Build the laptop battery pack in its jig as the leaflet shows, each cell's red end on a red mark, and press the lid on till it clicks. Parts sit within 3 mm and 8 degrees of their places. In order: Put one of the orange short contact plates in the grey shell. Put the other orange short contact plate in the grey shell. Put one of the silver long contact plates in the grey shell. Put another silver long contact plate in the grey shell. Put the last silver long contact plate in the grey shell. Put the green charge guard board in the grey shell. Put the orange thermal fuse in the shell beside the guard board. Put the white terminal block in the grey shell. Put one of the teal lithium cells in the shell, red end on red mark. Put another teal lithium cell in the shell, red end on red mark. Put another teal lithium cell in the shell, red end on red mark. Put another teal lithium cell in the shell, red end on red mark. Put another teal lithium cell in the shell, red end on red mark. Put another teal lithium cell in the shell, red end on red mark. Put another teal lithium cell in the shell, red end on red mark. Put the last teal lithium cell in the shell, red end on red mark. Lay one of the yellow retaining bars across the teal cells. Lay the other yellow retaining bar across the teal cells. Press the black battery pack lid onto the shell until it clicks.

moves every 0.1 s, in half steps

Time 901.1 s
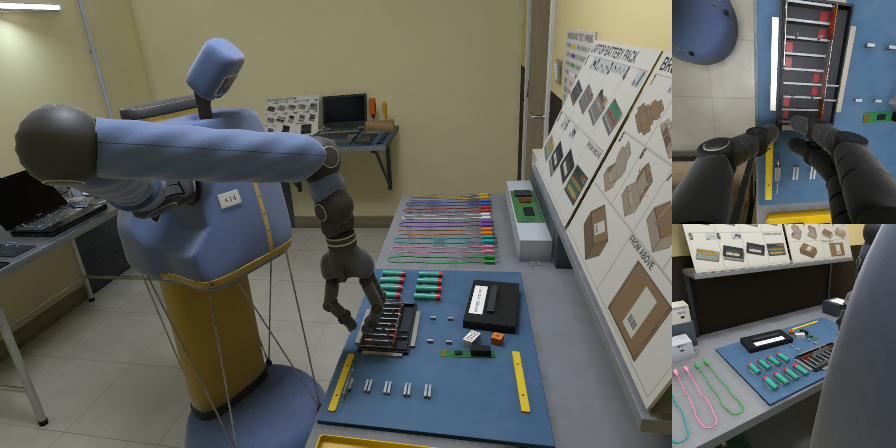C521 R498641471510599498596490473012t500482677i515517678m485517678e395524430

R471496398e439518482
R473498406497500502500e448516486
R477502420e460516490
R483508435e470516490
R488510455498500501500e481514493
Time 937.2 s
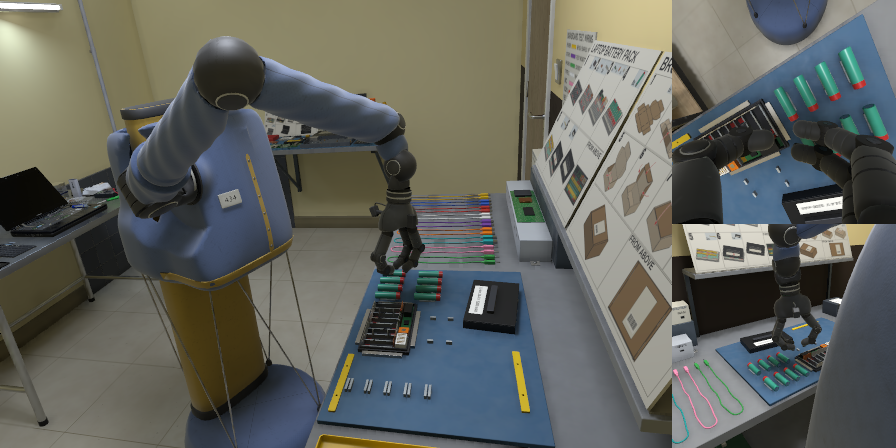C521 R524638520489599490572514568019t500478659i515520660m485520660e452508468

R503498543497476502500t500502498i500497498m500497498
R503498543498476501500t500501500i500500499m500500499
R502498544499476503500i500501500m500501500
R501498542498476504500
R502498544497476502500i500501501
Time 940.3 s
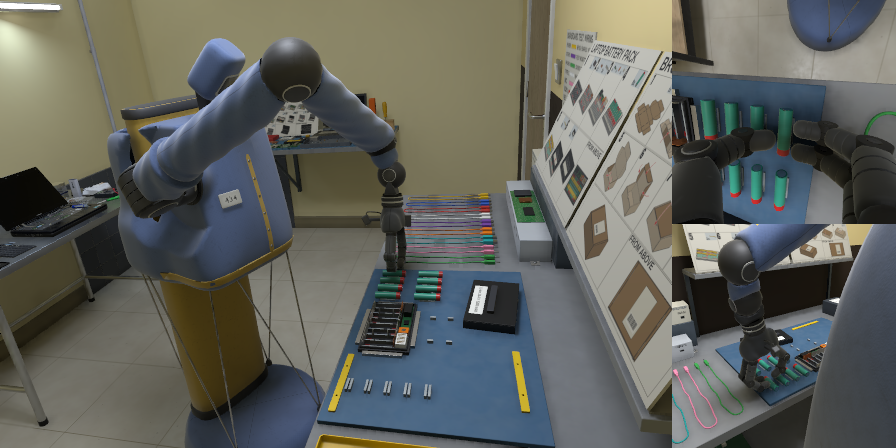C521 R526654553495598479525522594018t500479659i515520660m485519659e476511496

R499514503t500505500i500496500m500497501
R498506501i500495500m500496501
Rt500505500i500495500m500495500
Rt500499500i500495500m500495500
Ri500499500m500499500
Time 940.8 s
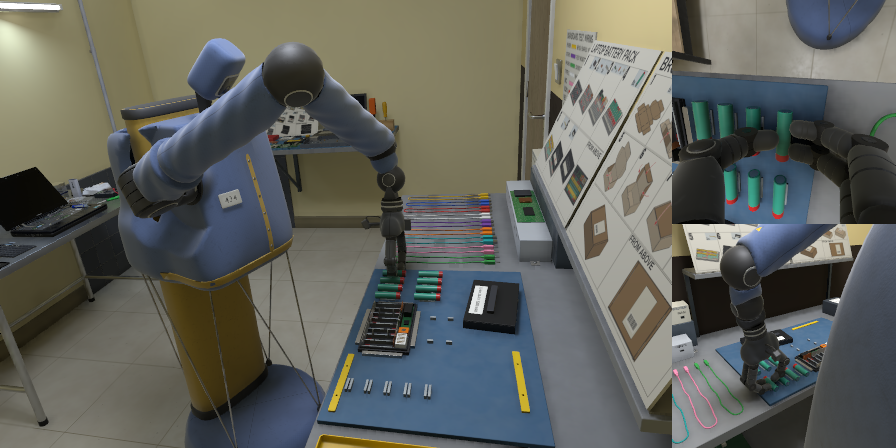C521 R526656553496598480525521595011t500482659i515515661m485515660e477513495

Rt500502498i500498499m500499499
Rt500505497i500498498m500498498
Rt500504498i500499499m500499499
R499496503t500504498i500497499m500498499
R499486503m500497499
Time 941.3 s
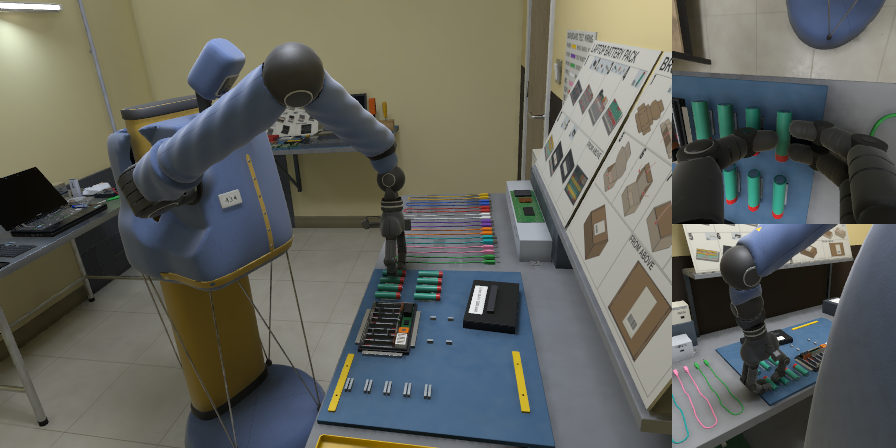C521 R526656553496598480525521595011t500482658i515515660m485515660e477513495

R499474503t500505498i500496498e492482503
R497458495e481472496
R494448483t500506497i500495497m500496498e467468478
R489456450506500498500e447478443
R485468417511500498500e427488407
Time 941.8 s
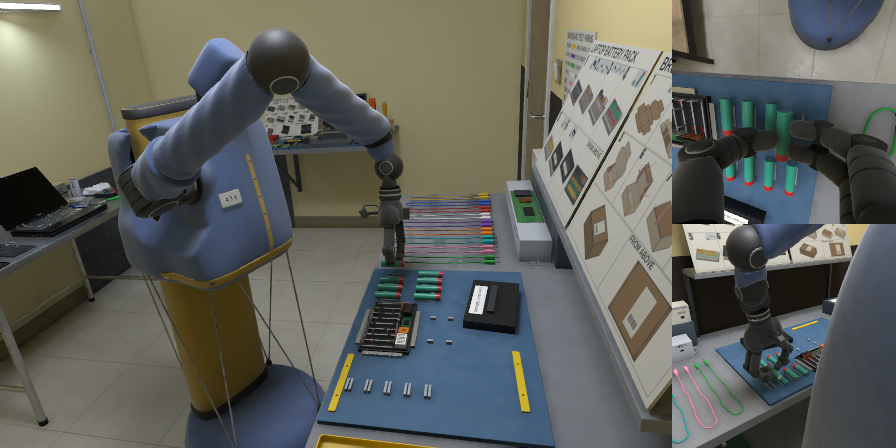C521 R525646547497598481525519595010t500482659i515515660m485515660e469506490

R478484395515500498500e413504385
R476494387517500496500e403516377
R475498390517500496500e401522385
R479500400514500496500e408524404
R485506420510500496500e428524427
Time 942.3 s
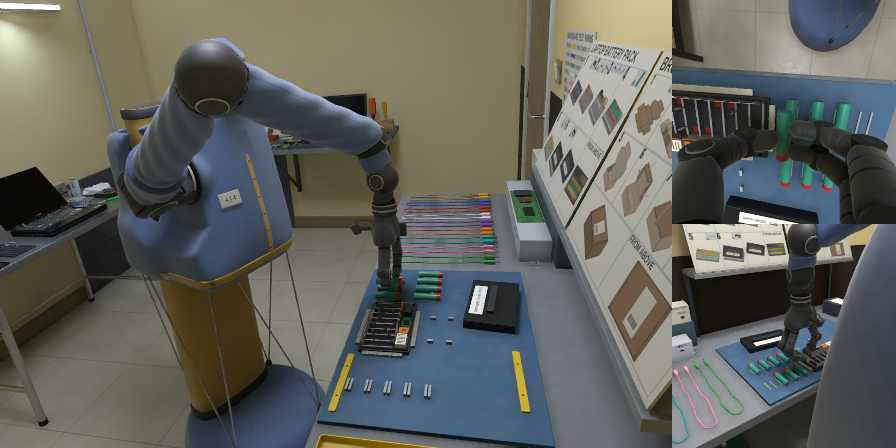C521 R519645518500600496525504597010t500482659i515515660m485515660e443509460

R489512441506500498500e452524450
R493518467e476520470
R496518486
R498510497
hold
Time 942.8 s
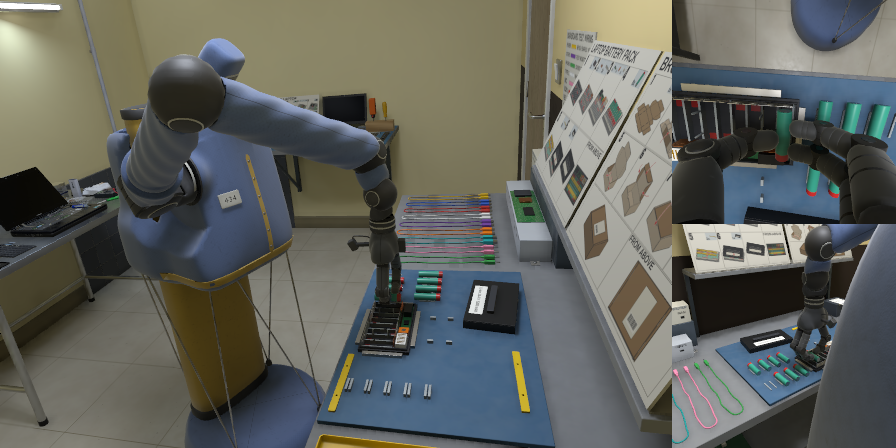C521 R517649508501600499525501597010t500482659i515515660m485515660e437513453

hold
hold
hold
R500502504
R500506504
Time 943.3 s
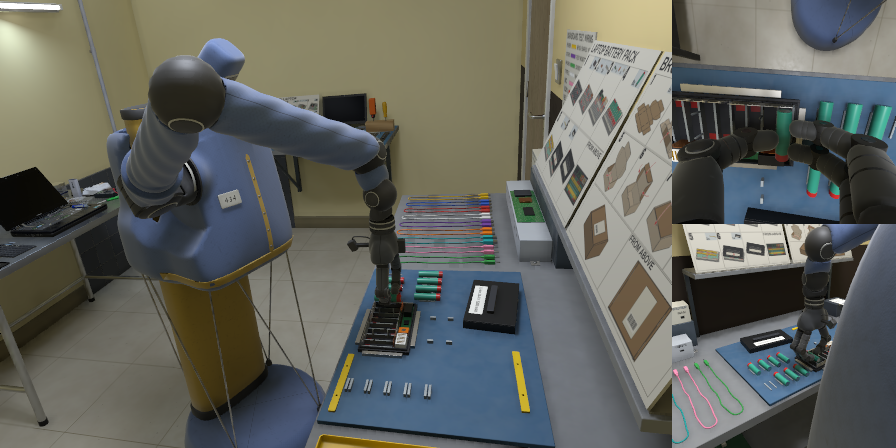C521 R517650508501600499525501597010t500482659i515515660m485515660e437513453

R500508504
R500508504
R499508503501500502500
R501508502
R501508502
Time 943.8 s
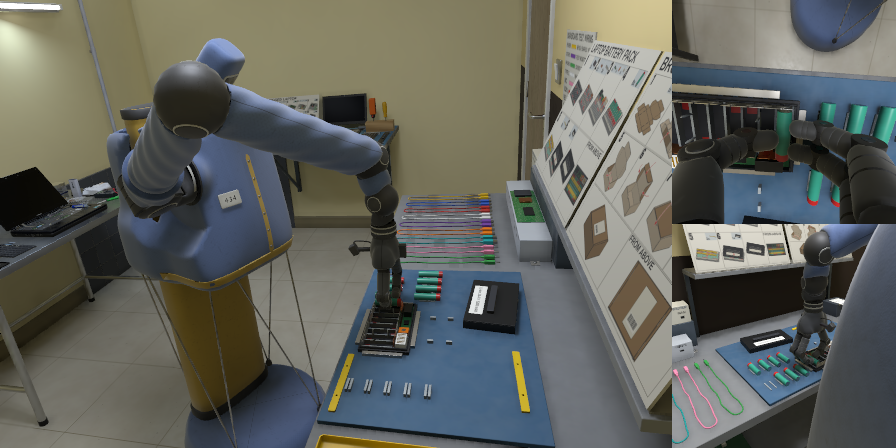C521 R517653509500600499525501597010t500482659i515515660m485515660e439515453

R499508503
R499506503
R499506503
hold
hold
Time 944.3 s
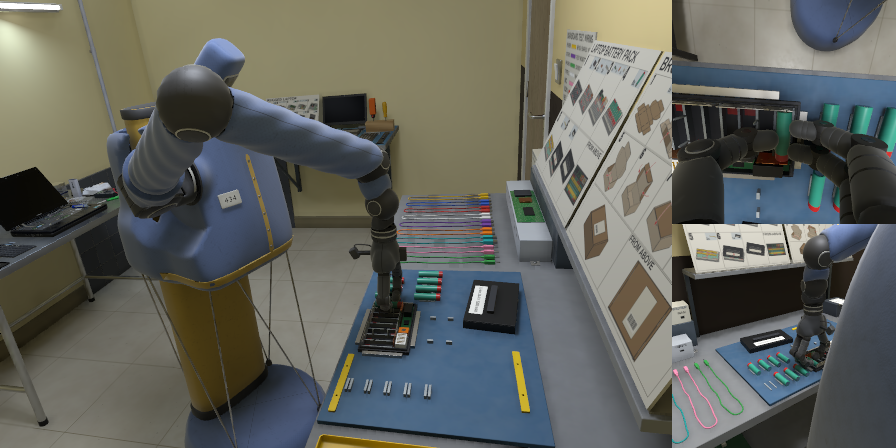C521 R517655509500600499525501597010t500482659i515515660m485515660e440517452

hold
Rt500503498i500497498m500498499
Rt500499500i500499500m500499500
Rt500498500i500502500m500502500
Rt500497500i500503500m500503500
Ri500505500m500504500
Ri500503500
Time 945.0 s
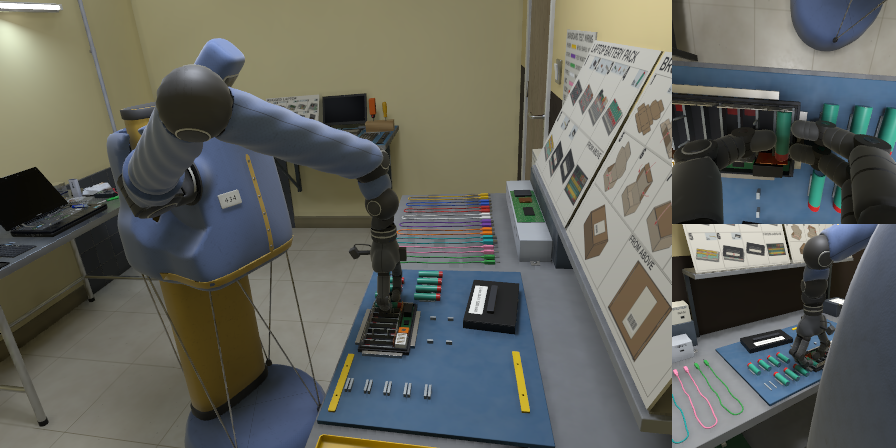C521 R517655509500600499525501597016t500479659i515518660m485518660e440517452

hold
hold
R499496503
R499494503
R498490501
R498488501
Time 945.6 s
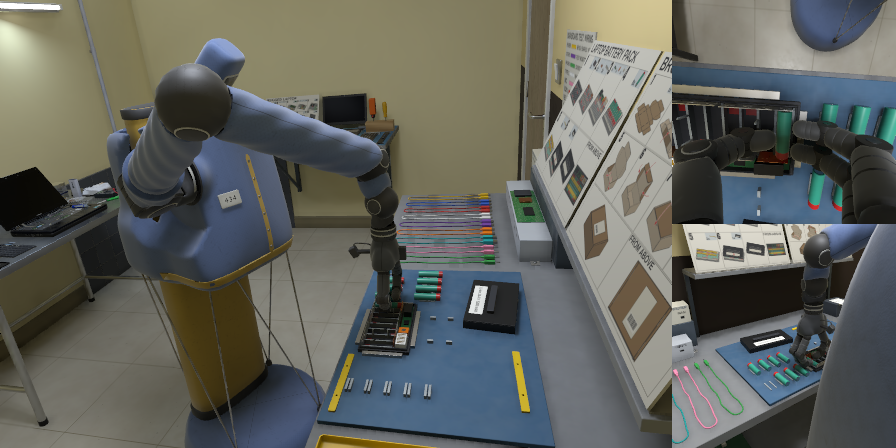C521 R517654509500600499525501597017t500479659i515519660m485519660e439516452

R499480503
R502470506e490482504
R505464518497502499500e504476517
R508468542494502502500e528476532
R513480570489500502500e557478556
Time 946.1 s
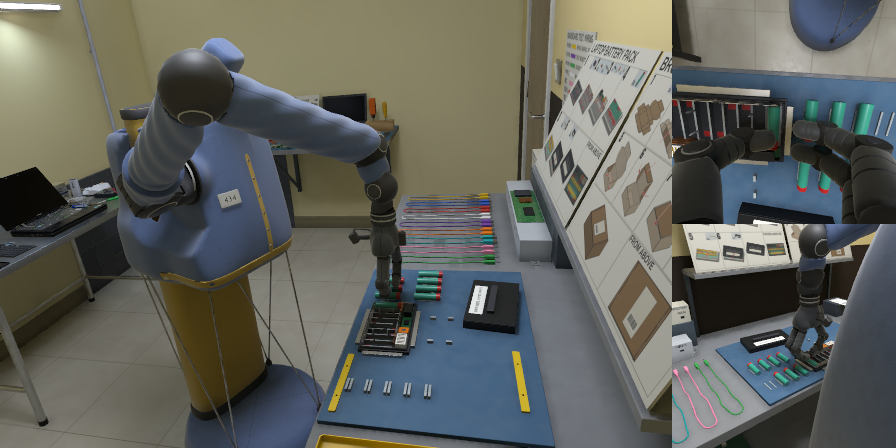C521 R519646515500600497526503597017t500479659i515519660m485519660e441511456

R516492589484500505500e583478582
R517496594482502505500e593482597
R517498594482502505500e588486601
R513502580486500504500
R510506565489500502500
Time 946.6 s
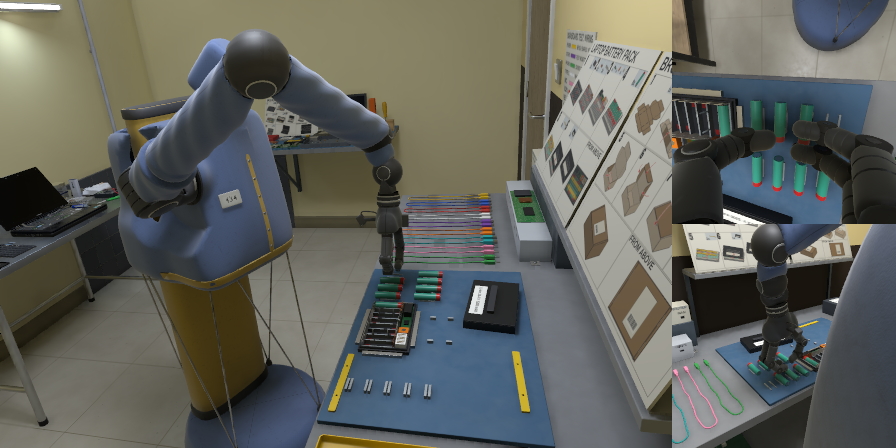C521 R523646537496598482526519595017t500479659i515519660m485519660e462506481

R509510544494500502500
R504514526
R501512513
hold
hold
hold
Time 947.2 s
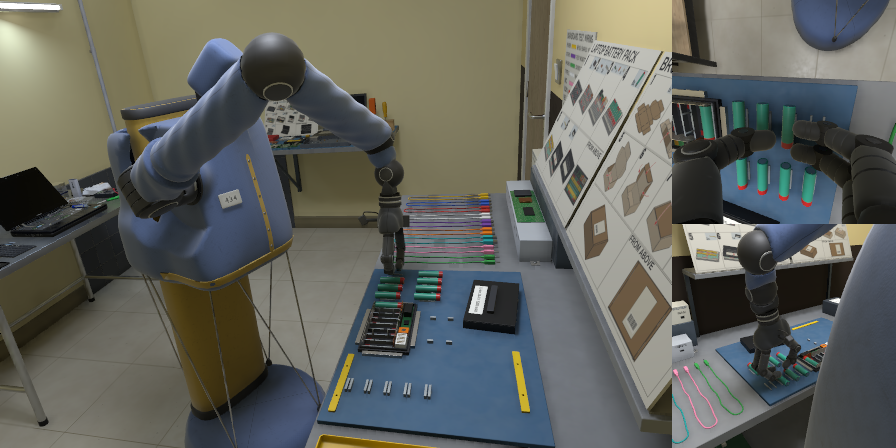C521 R524649542495598480526520594017t500479659i515519660m485519660e469508487

R499506506497500499500
R500514507
R500522507498498501500
R499526503
R498522501e510514501
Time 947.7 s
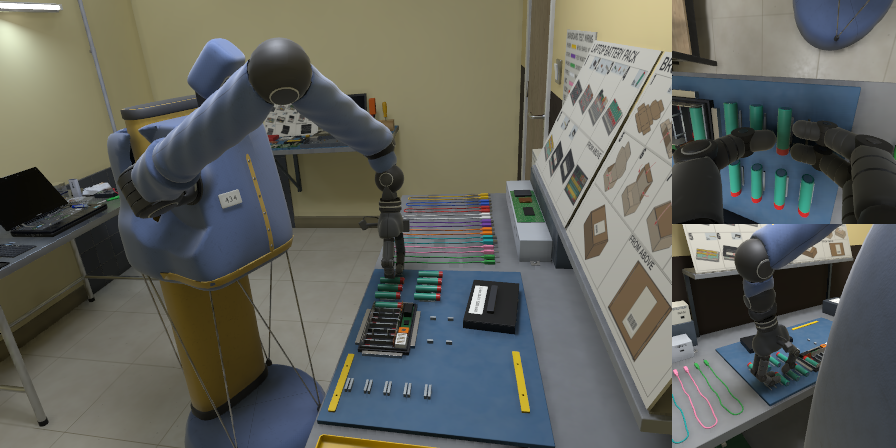C521 R524654543495598479525522594017t500479659i515519660m485519660e472511489

R499514503t500505500i500496500m500496500
R500504504t500506500i500495500m500495500
Rt500506500i500495500m500495500
Rt500499500i500495500m500495500
Rt500501498i500499499m500499499
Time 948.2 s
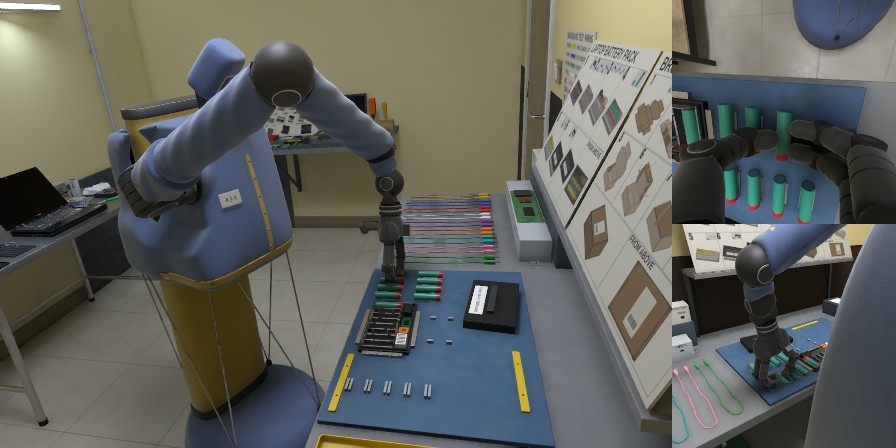C521 R524656543495598479525522594010t500482660i515515661m485515661e473512489

R499500503t500503497i500498498m500497498
Rt500507496i500497497m500497497
hold
R499496503i500495498m500495498
R499488503
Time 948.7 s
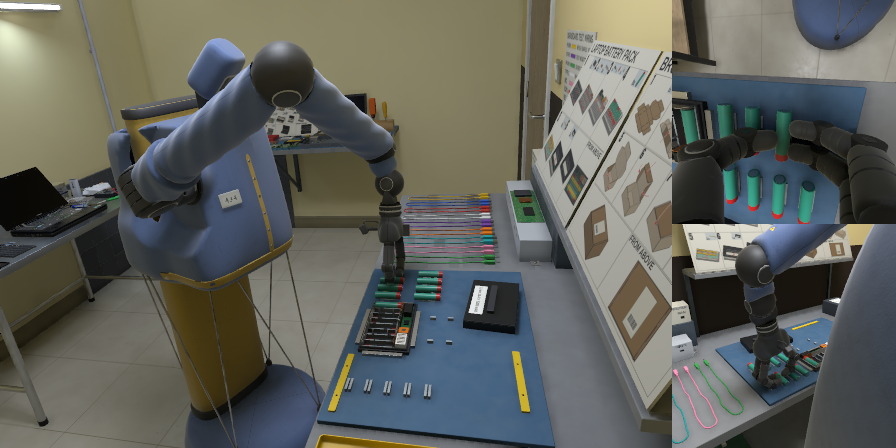C521 R524656543495598479525522594010t500482659i515515660m485515660e473512489

R500476500
R498460497502500499500
R497450488503500498500
R489454457511500498500e441480440
R484466430518500495500e413490404
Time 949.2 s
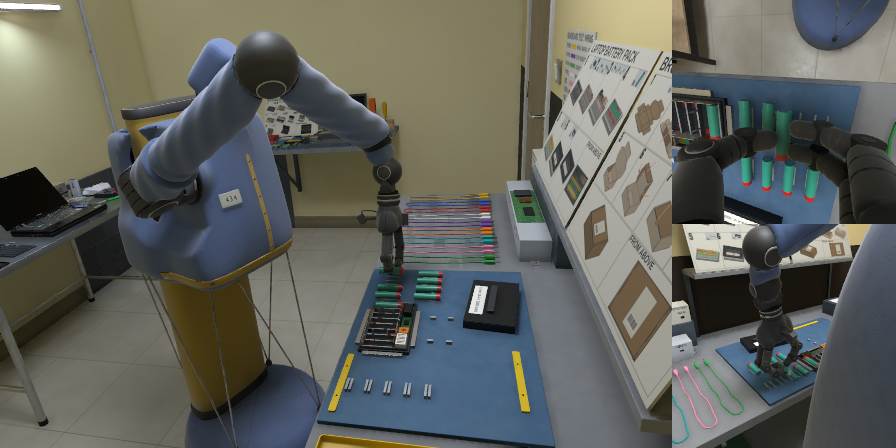C521 R523646539496598483526518595010t500482659i515515660m485515660e464506482

R481482415525500494500e398498392
R481492415526500493500e394514389
R481496417526500493500e393532388
R481498415526500493500e391544392
R483502418523500495500e401548407
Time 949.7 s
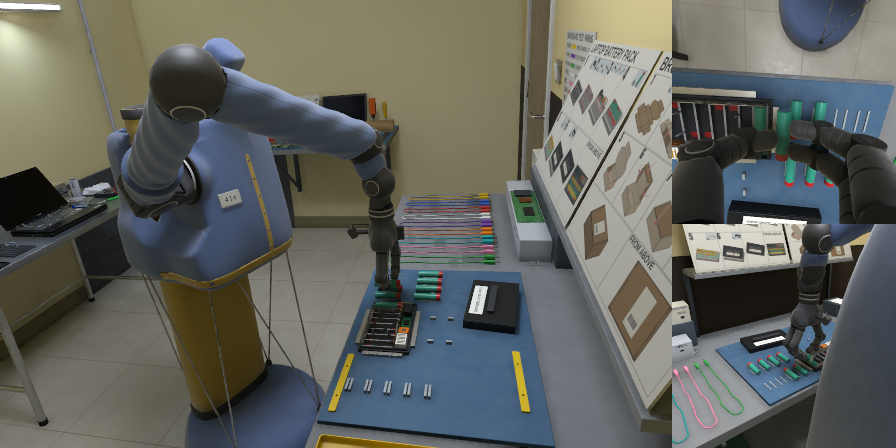C521 R518644518502600504526496597010t500482659i515515660m485515660e435510453

R486510433517500496500e424542432
R492514453511500498500e450534456
R495516477505500497500e478524476
R497514492
R500506500
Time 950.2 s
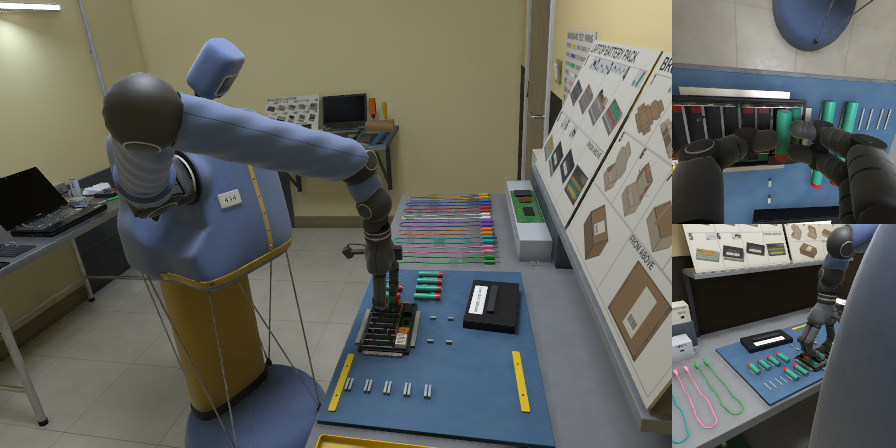C521 R516648504505599516525483595010t500482659i515515660m485515660e423517442

hold
hold
hold
R500500500
R502504499
R501506502499500503500
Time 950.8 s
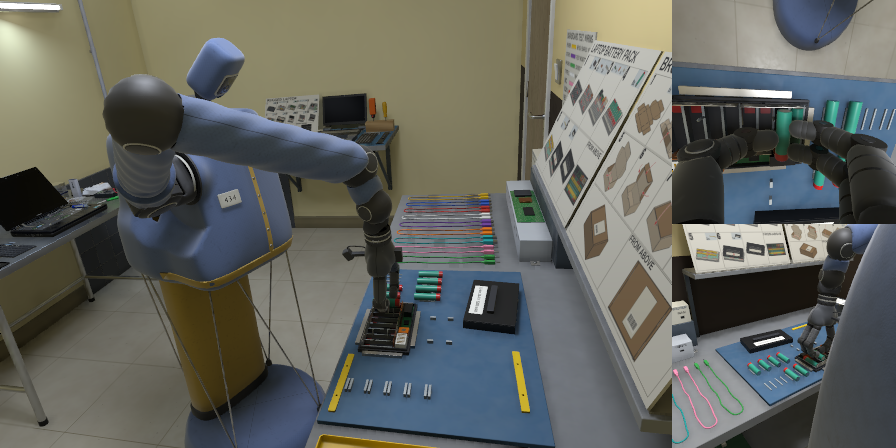C521 R516649503506599516525483595010t500482659i515515660m485515660e423518442

R501506502
R501506502500502500500
R499508503
R498508504500500500500
R499508503
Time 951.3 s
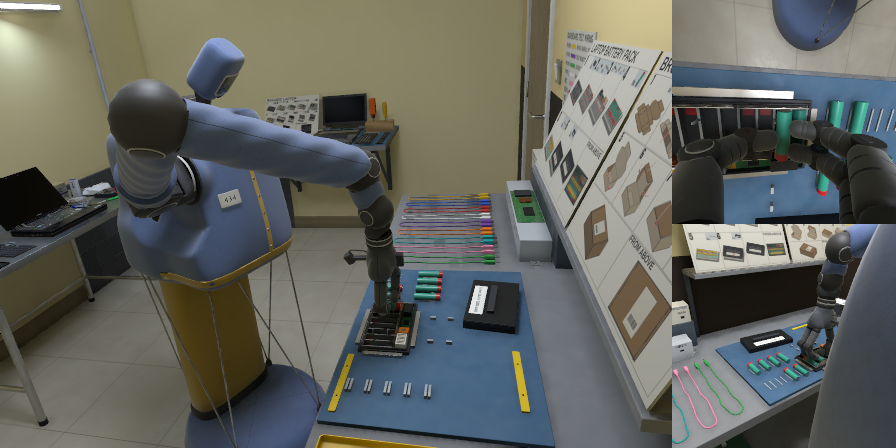C521 R516652503505599516526483595010t500482659i515515660m485515660e425520442

R499506503
R499506503
hold
hold
hold
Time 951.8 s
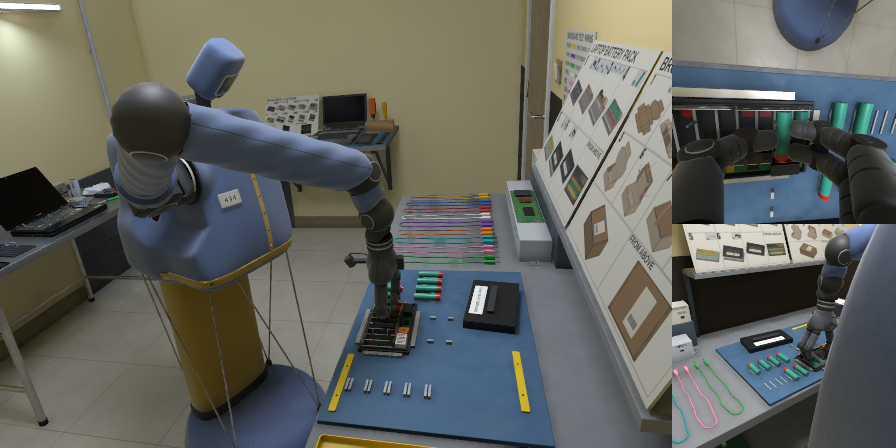C521 R516654503504599516526483595010t500482659i515515660m485515660e425521441

Rt500505497i500496498m500496498
R499496503t500502499i500499499m500498499
R499494503t500499500i500501500m500501500
R499492503t500498500i500502500m500502500
R499488503t500496500i500504500m500504500
R499484503t500497500i500504500m500504500
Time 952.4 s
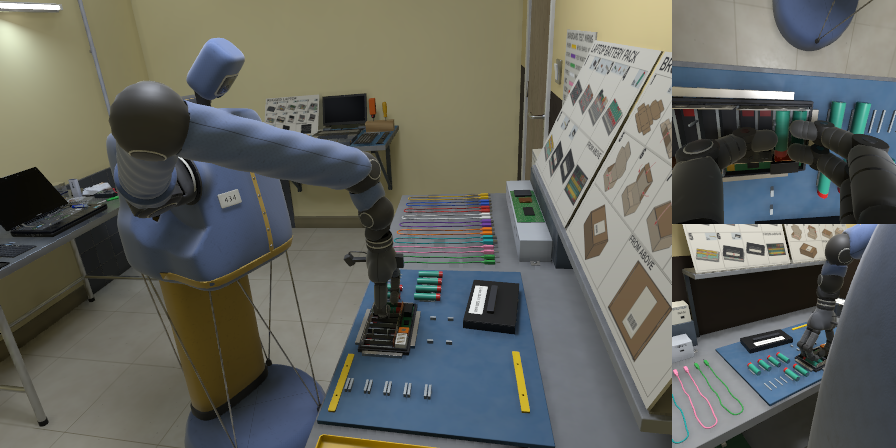C521 R516653503505599516526484595014t500480659i515517660m485517660e425520441

R500476504t500499500
R501470509498500501500e499482510
R504470528492500503500e522472527
R509476551486500504500e550468544
R513486572478500507500e586462571
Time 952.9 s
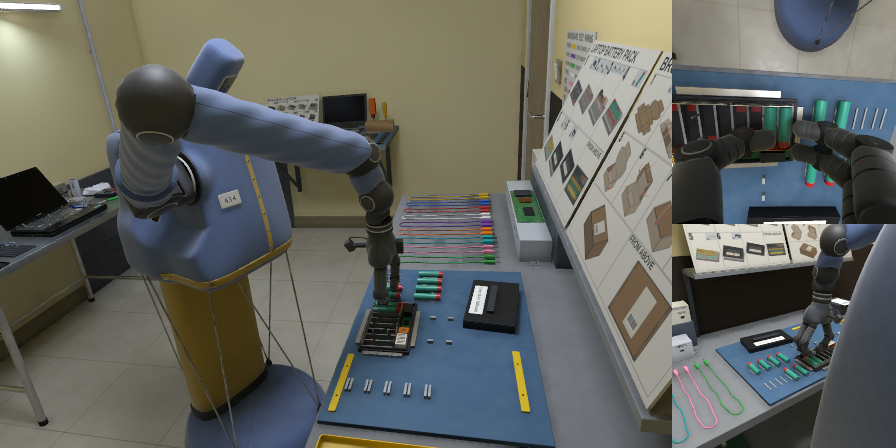C521 R516646507504599512526487596018t500479659i515519660m485519660e429514447

R515494583472500508500e604472581
R515498583471500507500e607480591
R512502575474500507500
R509502563480500506500
R506508551488500503500
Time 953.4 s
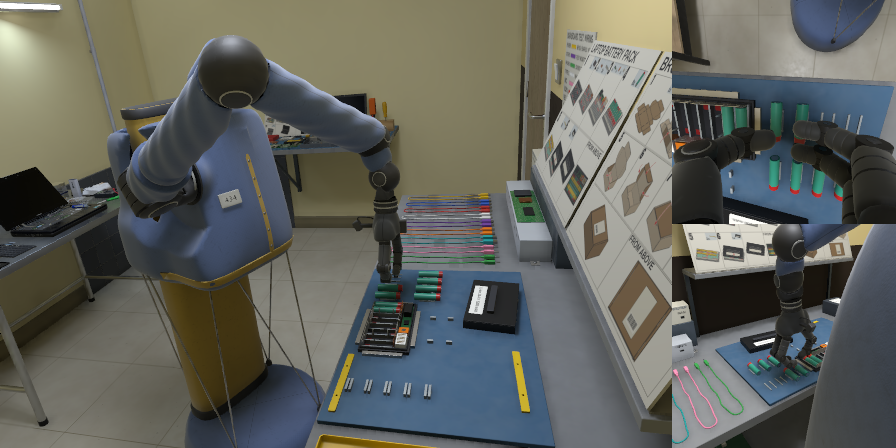C521 R520646528497599488526513596018t500479659i515519660m485519660e455507472

R504512533494500502500
R504512517
R502506506
hold
hold
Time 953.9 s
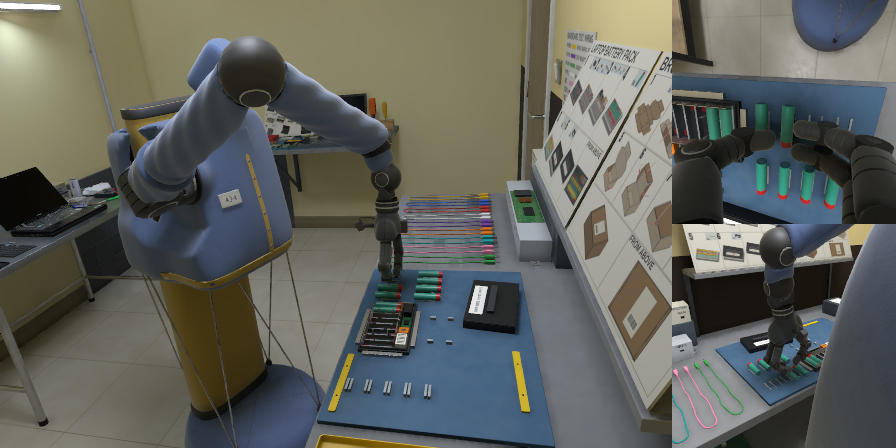C521 R521649533496599485526516595018t500479659i515519660m485519660e461508476

R499506506497500499500
R500516507
R499524506500498500500
R499528503500498500500e513520499
R498524501e511514502
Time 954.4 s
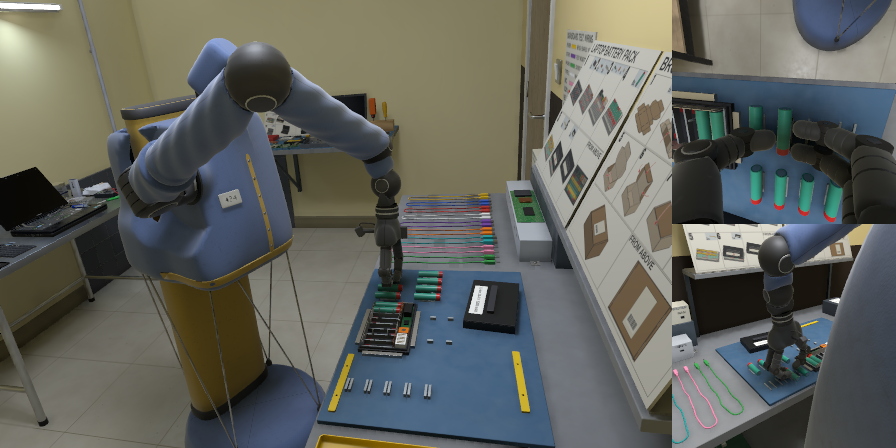C521 R521654533496599484526516595018t500479659i515519660m485519660e463511477

R499514503t500505500i500496500m500496500
R499504503t500506500i500495500m500495500
Rt500506500i500495500m500495500
Rt500499500i500495500m500495500
Rt500501498i500499499m500499499
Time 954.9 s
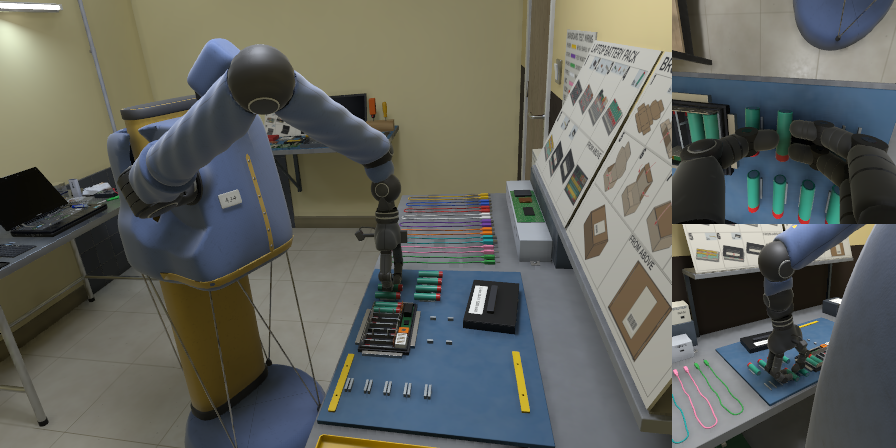C521 R521656533496599484526516595010t500482660i515515661m485515661e464512477

Rt500503497i500498498m500497498
Rt500507495i500497497m500497497
Rt500507496
Ri500495498m500495498
R499488503
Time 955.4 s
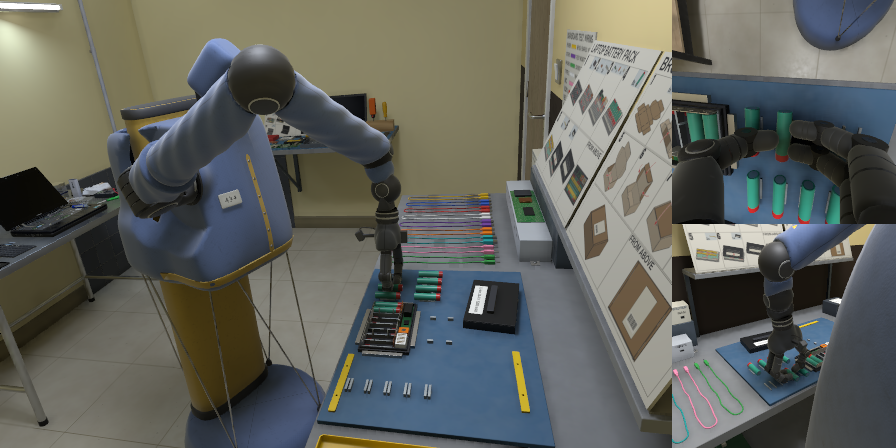C521 R521656533496599484526516595010t500482659i515516660m485515660e464512477

R499476503500498500500
R500460500500494500500
R497452495500484500500
R494458483498458501500e465462494
R492470472498432501500e459464488
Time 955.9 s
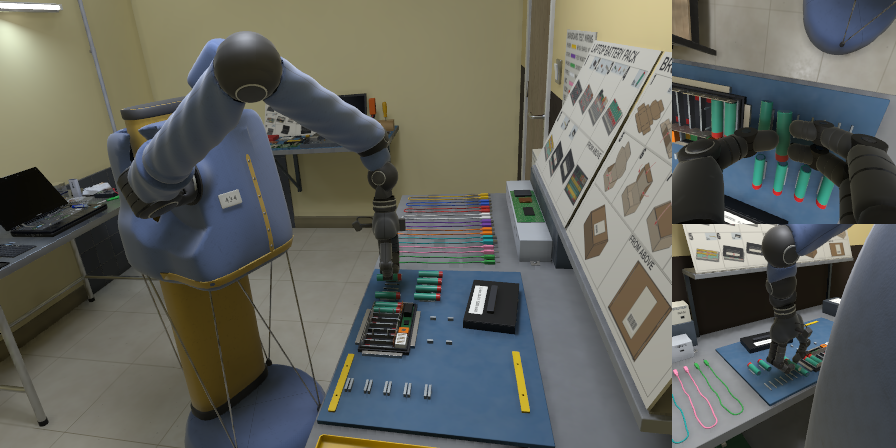C521 R521648532498599484515516597010t500482659i515515660m485515660e458505477

R492482469500418500500e453472475
R491490468500414500500e451480467
R491492468500414500500e450490463
R491494470498414501500e449494461
R493496474500414500500e448498459
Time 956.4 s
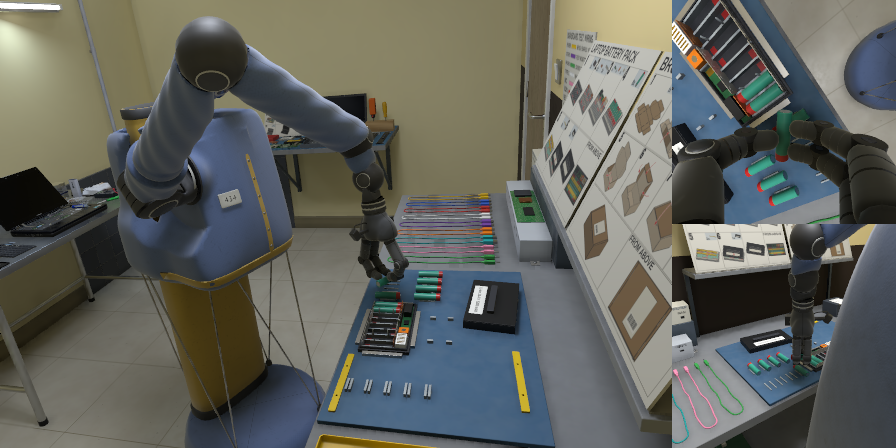C521 R519644523510599486442517580010t500482659i515515660m485515660e445499469

R493498474500416500500e447500458
R494496473500416500500e447488469
R493496474500416500500e451488475
R494496475500418500500e451498467
R494498473500418500500e454508465
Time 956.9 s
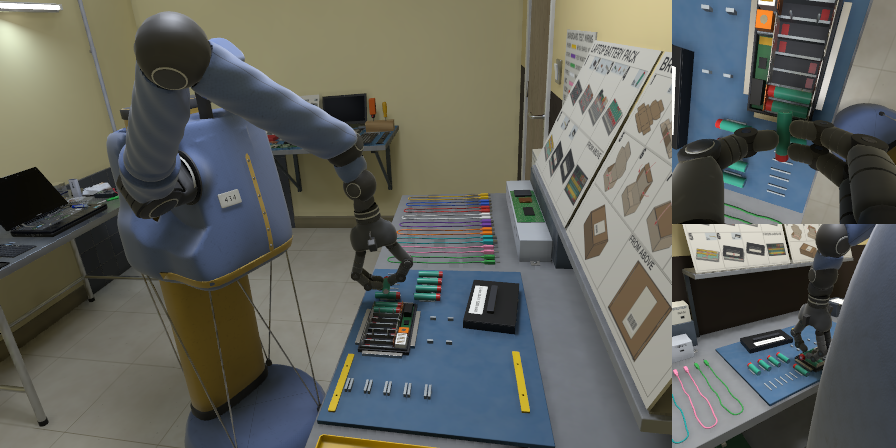C521 R517644515516599497402517513010t500482659i515515660m485515660e431496461

R494498473500418500500e459508469
R494496473502418499500e464506473
R494498473502418499500e471504480
R495500470500418500500
R497500469500418500500
